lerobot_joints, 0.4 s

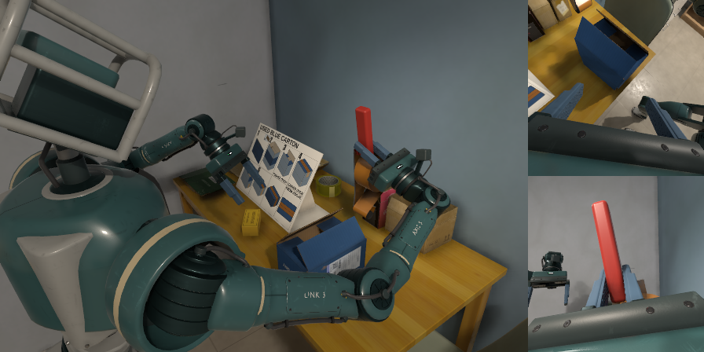R joints 58 25 -28 48 -29 76 -99, 631 -166 404, 14 89 43, 95 -24 19, 22. L joints 64 41 -52 117 -94 77 -6, 430 50 296, 16 -62 -77, -96 -27 2, 101. Torso joints 395. Base. Camera -113 -548 756, 63 62 -46, 67 -73 -7
{"right_j1.pos": 57.9, "right_j2.pos": 24.7, "right_j3.pos": -27.6, "right_j4.pos": 48.0, "right_j5.pos": -29.5, "right_j6.pos": 76.1, "right_j7.pos": -98.5, "right_grip.pos": 20, "left_j1.pos": 64.1, "left_j2.pos": 40.9, "left_j3.pos": -51.6, "left_j4.pos": 117.1, "left_j5.pos": -93.8, "left_j6.pos": 77.4, "left_j7.pos": -5.7, "left_grip.pos": 92, "t1.pos": 395.1, "forward.pos": 0.0, "left.pos": 0.0, "turn_left.pos": 0.0}

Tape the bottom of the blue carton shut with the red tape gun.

{"right_j1.pos": 57.8, "right_j2.pos": 22.4, "right_j3.pos": -28.1, "right_j4.pos": 44.4, "right_j5.pos": -30.0, "right_j6.pos": 77.3, "right_j7.pos": -101.0, "right_grip.pos": 0, "left_j1.pos": 68.9, "left_j2.pos": 26.9, "left_j3.pos": -60.1, "left_j4.pos": 113.1, "left_j5.pos": -110.6, "left_j6.pos": 79.0, "left_j7.pos": 16.1, "left_grip.pos": 98, "t1.pos": 395.2, "forward.pos": -0.1, "left.pos": 0.0, "turn_left.pos": 0.0}
